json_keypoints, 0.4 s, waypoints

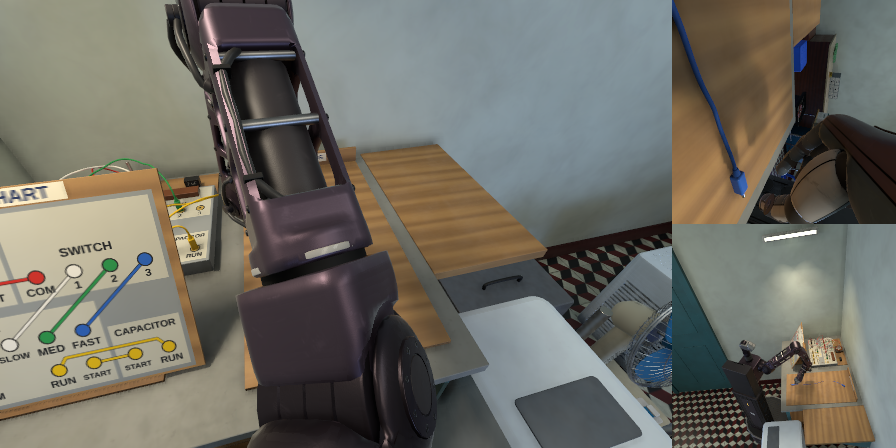R 141 -360 63, -23 71 -67, -94 -33 -3, 11, tips 13 22 104, 13 57 105, 5 36 63, -9 33 55, -18 33 50. Base. Head -80 42. Camera 65 -85 485, 13 -73 -67, -98 -17 0
{"arm": {"points": [168.8, -444.9, 143.1, 156.3, -354.8, 63.3, 126.7, -365.3, 62.3], "thumb": [12.7, 22.3, 104.5], "index": [12.5, 56.6, 105.5], "middle": [5.4, 36.0, 62.5], "ring": [-8.5, 33.5, 55.2], "little": [-18.1, 32.7, 50.0]}, "base": [0.0, 0.0, 0.000], "head": [-1.396, 0.734]}

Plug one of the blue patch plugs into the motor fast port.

{"arm": {"points": [162.4, -430.4, 100.0, 148.3, -339.7, 21.1, 118.7, -350.0, 20.9], "thumb": [12.6, 22.4, 104.5], "index": [12.4, 56.3, 105.4], "middle": [5.4, 36.1, 62.7], "ring": [-8.6, 34.2, 55.9], "little": [-17.9, 32.7, 50.2]}, "base": [0.0, -0.1, 0.000]}
